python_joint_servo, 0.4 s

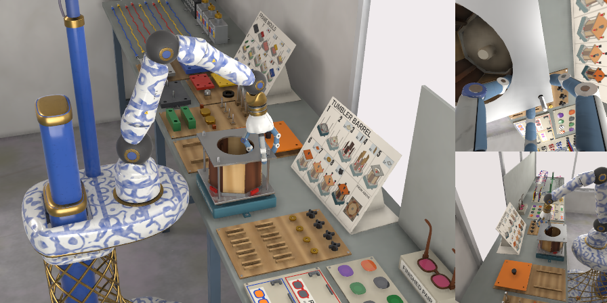R joints 20 11 21 115 -14 49 54, 468 -38 191, 10 -11 -99, 69 -71 15, 64, tips 0 -39 146, 36 19 146, -36 20 146. Torso joints 540. Base. Camera -224 -1748 1349, 27 80 -53, 95 -32 0
arm.servo_j([0.357, 0.198, 0.366, 2.007, -0.238, 0.861, 0.942])
arm.gripper.move(0.064)
arm.move_thumb(0.000, -0.039, 0.146)
arm.move_index(0.036, 0.019, 0.146)
arm.move_middle(-0.036, 0.020, 0.146)
torso.move(0.540)
base.move(0.000, 0.000, 0.000)

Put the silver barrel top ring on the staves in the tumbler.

arm.servo_j([0.354, 0.196, 0.365, 2.015, -0.243, 0.847, 0.949])
arm.gripper.move(0.066)
arm.move_thumb(0.000, -0.041, 0.146)
arm.move_index(0.037, 0.020, 0.146)
arm.move_middle(-0.037, 0.020, 0.146)
